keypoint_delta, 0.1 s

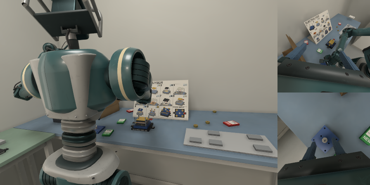R -323 339 885, -21 94 26, 77 0 64, 52. L -344 -9 914, 80 56 21, 18 12 -98, 110. Base. Camera 419, -2 20 98, 100 8 0

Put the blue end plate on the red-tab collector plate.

R501506500499500502499500501 L500500500
